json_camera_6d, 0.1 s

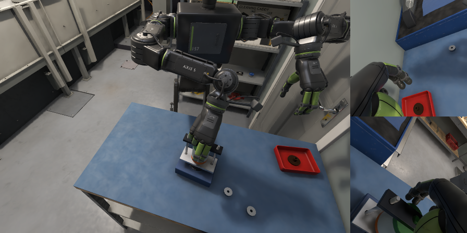R 92 101 555, -11 62 77, -41 68 -61, 75, tips 14 2 125, 24 92 126, 6 91 126, -10 39 63, -22 40 58. L 382 -47 552, -2 67 74, -16 -73 66, 70, tips 15 -5 125, 24 -89 125, 6 -89 125, -10 -40 66, -21 -39 60. Base. Camera 639, 2 -67 -74
{"right": {"position": [0.092, 0.101, 0.555], "rotation": [0.906, 0.384, -0.178, -0.408, 0.681, -0.608], "gripper": 0.075, "thumb": [0.014, 0.002, 0.125], "index": [0.024, 0.092, 0.126], "middle": [0.006, 0.091, 0.126], "ring": [-0.010, 0.039, 0.063], "little": [-0.022, 0.040, 0.058]}, "left": {"position": [0.382, -0.047, 0.552], "rotation": [-0.986, 0.110, -0.122, -0.163, -0.730, 0.663], "gripper": 0.070, "thumb": [0.015, -0.005, 0.125], "index": [0.024, -0.089, 0.125], "middle": [0.006, -0.089, 0.125], "ring": [-0.010, -0.040, 0.066], "little": [-0.021, -0.039, 0.060]}, "base": [0.000, 0.000, 0.000]}

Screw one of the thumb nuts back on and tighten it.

{"right": {"position": [0.092, 0.082, 0.534], "rotation": [0.906, 0.384, -0.178, -0.408, 0.680, -0.609], "gripper": 0.075, "thumb": [0.015, 0.002, 0.125], "index": [0.024, 0.092, 0.126], "middle": [0.006, 0.092, 0.125], "ring": [-0.010, 0.039, 0.064], "little": [-0.021, 0.039, 0.059]}, "left": {"position": [0.382, -0.047, 0.552], "rotation": [-0.986, 0.110, -0.122, -0.163, -0.730, 0.663], "gripper": 0.070, "thumb": [0.015, -0.005, 0.124], "index": [0.024, -0.090, 0.125], "middle": [0.006, -0.089, 0.125], "ring": [-0.010, -0.040, 0.066], "little": [-0.021, -0.039, 0.060]}, "base": [0.000, 0.000, 0.000]}
